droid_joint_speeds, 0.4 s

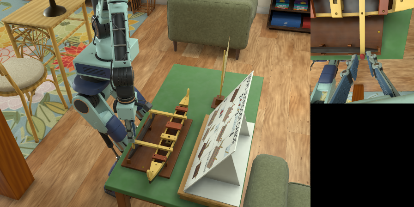R joints 42 33 -15 115 15 34 -82, 282 -361 115, 0 -1 -100, 26 -97 1, 25. Torso joints 336. Base. Camera 720 -1133 1001, -30 71 -64, 94 35 -6

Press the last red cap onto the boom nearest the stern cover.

[-0.01, -0.05, -0.02, 0.00, -0.02, 0.05, 0.02, 0.82, 0.000, 0.000, 0.000, 0.000]
